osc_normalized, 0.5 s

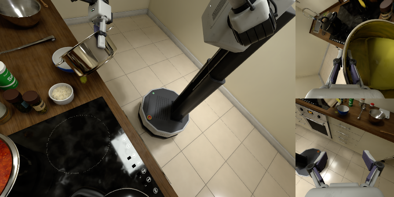R 526 -345 277, 32 76 -57, 94 -30 12, 96. L 572 357 259, -26 80 -54, 69 -24 -68, 7. Camera 420 767 626, -13 -54 -83, -96 -15 25

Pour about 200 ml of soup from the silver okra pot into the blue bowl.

[0.000, 0.000, 0.000, 0.000, 0.000, 0.000, -1.00, 0.062, -0.014, 0.017, 0.071, 0.086, 0.035, 1.00]
